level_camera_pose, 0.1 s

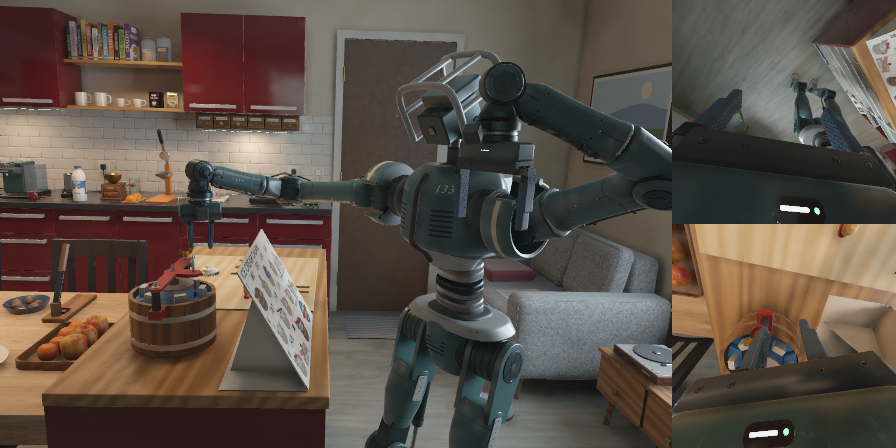R -373 344 1351, -1 100 0, 92 1 40, 42. L 255 139 791, 0 100 0, -58 0 82, 110. Base. Camera 564, 1 20 98, 100 -3 0
R407586588499600500592501540042 L564535448500600500442500582110 B500500500

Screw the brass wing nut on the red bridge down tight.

R408586584499600500587501550042
